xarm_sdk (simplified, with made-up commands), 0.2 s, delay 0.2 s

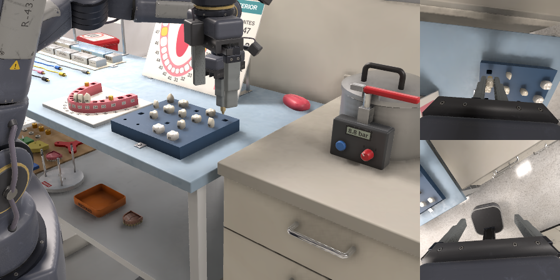R 443 -140 252, 0 1 -100, -12 -99 -1, 110. L 675 178 87, 0 0 -100, -95 -30 0, 17. Base. Camera 35 -781 511, 48 77 -42, 85 -53 -1
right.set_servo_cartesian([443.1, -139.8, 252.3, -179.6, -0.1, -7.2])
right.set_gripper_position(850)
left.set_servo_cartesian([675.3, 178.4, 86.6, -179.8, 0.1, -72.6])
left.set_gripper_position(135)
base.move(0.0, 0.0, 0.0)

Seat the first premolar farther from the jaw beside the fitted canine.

right.set_servo_cartesian([442.7, -139.2, 252.6, -179.6, -0.1, -7.2])
left.set_servo_cartesian([617.9, 249.8, 132.5, -180.0, 0.1, -59.9])
left.set_gripper_position(0)
